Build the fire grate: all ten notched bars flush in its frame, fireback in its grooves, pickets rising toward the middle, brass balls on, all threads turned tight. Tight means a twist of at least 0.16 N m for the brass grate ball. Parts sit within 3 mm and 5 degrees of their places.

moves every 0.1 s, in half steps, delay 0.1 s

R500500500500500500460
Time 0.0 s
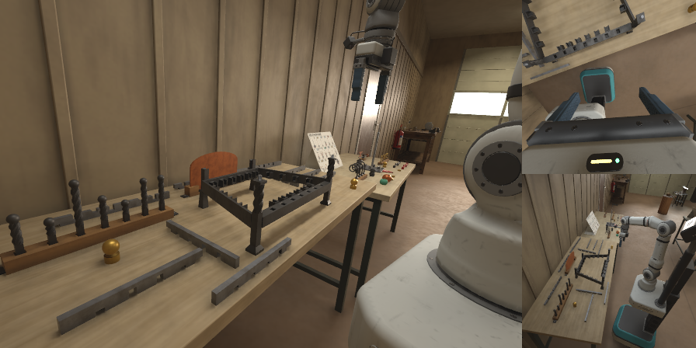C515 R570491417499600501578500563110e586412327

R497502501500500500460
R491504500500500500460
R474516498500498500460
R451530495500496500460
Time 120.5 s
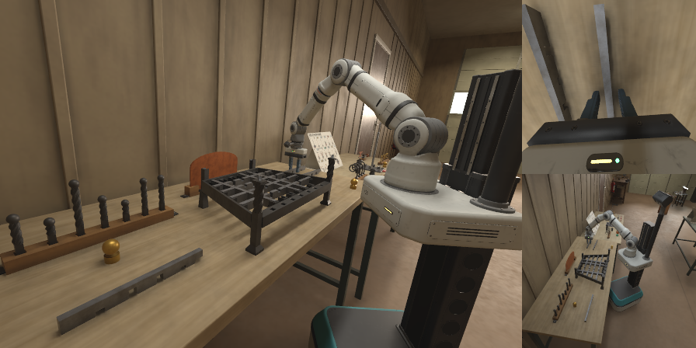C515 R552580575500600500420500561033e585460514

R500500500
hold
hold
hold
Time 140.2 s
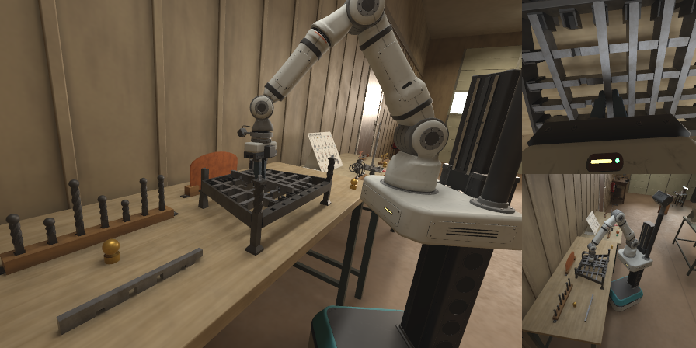C515 R503559439503600497561501579011e565432439

R501508502
R502510499
R502508499
R502508499
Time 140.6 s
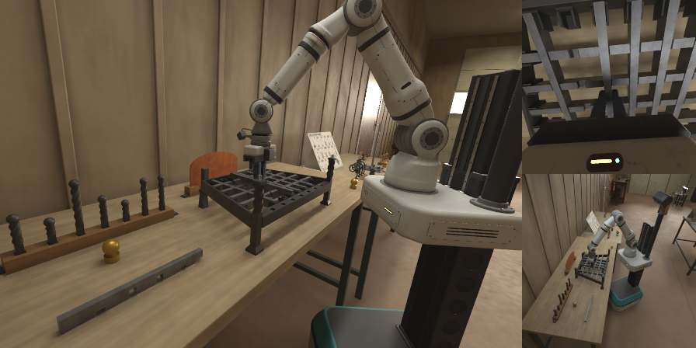C515 R503561439503600497561501580011e563433439

R502510499
R502508499
R502506499
hold
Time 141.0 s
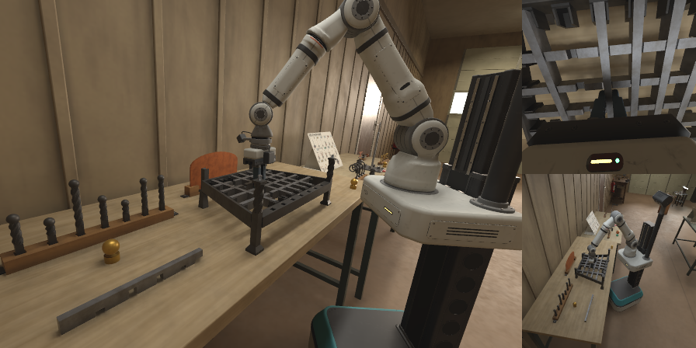C515 R503563439503600497561501579011e562434439

hold
R500498500
hold
hold
hold
R500496500
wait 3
R500500500500500500522
hold
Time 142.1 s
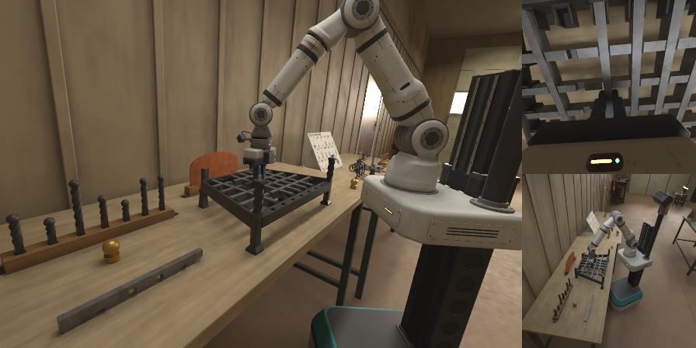C515 R503563439503600497561501580013e562434439

hold
hold
hold
hold
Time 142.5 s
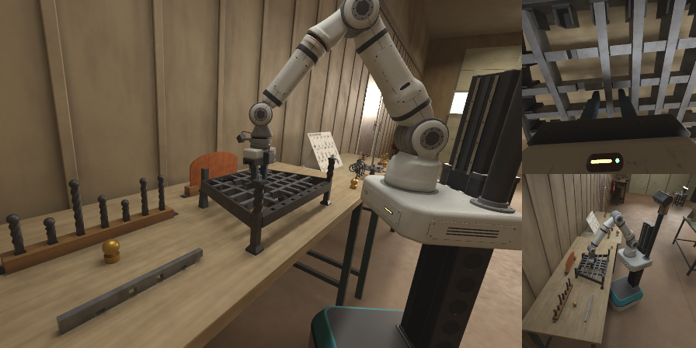C515 R503563439503600497561501579033e562434439

R502498499
R501482497501498502500
R498458494501496502500
R488446476501488502500
R476450453503476501500
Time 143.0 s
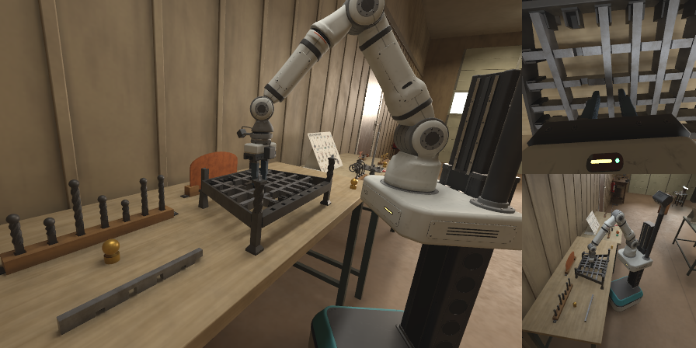C515 R502556437502600497557501582033e566431438

R462466426503462503500
R451484406502452506500
R447494395502448508500
R444498392502446508500
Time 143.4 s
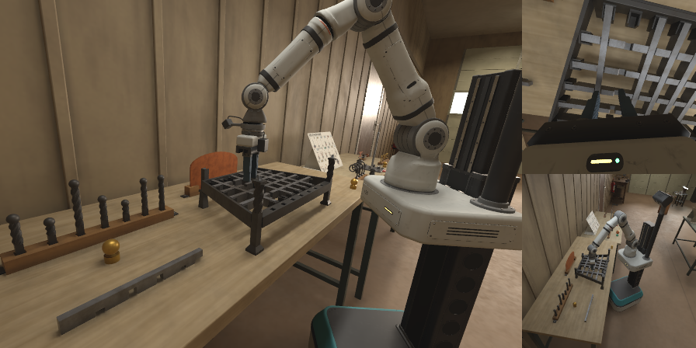C515 R493551419499600500528500596033e564432429

R444498390501446508500
R444500390499446509500
R446504389497446509500
R446510391497446509500
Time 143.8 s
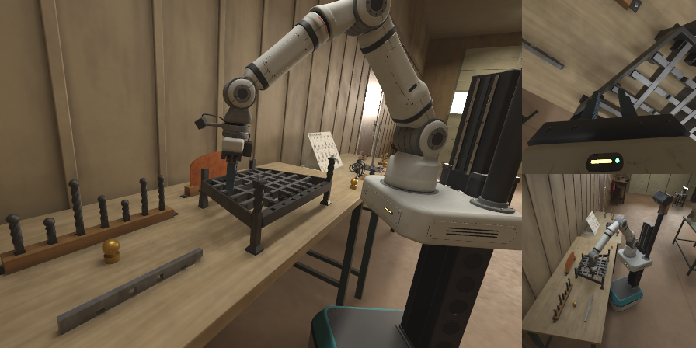C515 R481551395493600499489501599033e558439418

R446520391497446509500
R446528391497446509500
R446532391496446508500
R447534393494448508500
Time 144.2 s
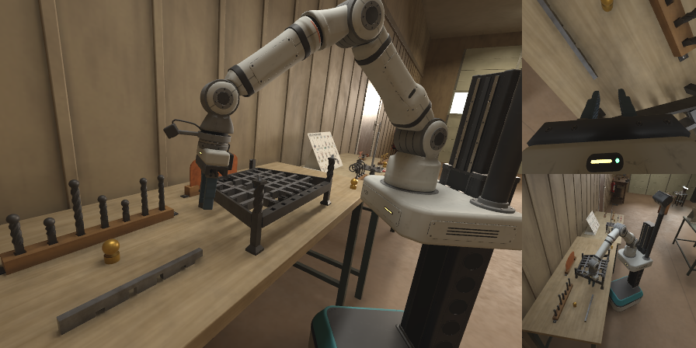C515 R470556372489599493451500587033e551451407

R451538398494450506500
R454542403494454506500
R463546424496464506500
R476550451495476504500
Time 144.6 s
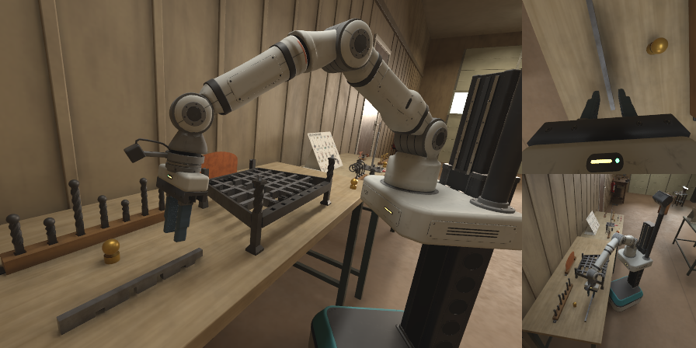C515 R461565352488598486425500567033e544468398

R488538476496486501500
R496522493
R497508499
hold
